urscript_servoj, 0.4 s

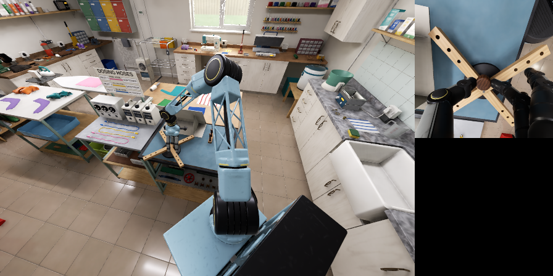R joints 37 51 42 102 -48 45 -107, 725 -90 141, 0 -1 -100, -72 69 -1, 27, tips 0 -27 176, 30 94 177, 0 23 178, -30 95 176. Torso joints 656. Base. Camera 3 154 947, 54 -41 -73, -61 -79 0
servoj([0.6544, 0.8988, 0.7278, 1.7850, -0.8314, 0.7901, -1.8745])
rq_move(211)
set_thumb([0.000, -0.027, 0.176])
set_index([0.030, 0.094, 0.177])
set_middle([0.000, 0.023, 0.178])
set_ring([-0.030, 0.095, 0.176])
set_torso([0.656])
set_base([0.000, 0.000, 0.0000])

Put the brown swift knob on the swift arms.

servoj([0.5752, 0.9909, 0.7914, 1.6769, -0.9016, 0.8618, -2.0924])
rq_move(235)
set_thumb([0.000, -0.016, 0.172])
set_middle([0.000, 0.006, 0.172])
set_ring([-0.030, 0.094, 0.176])
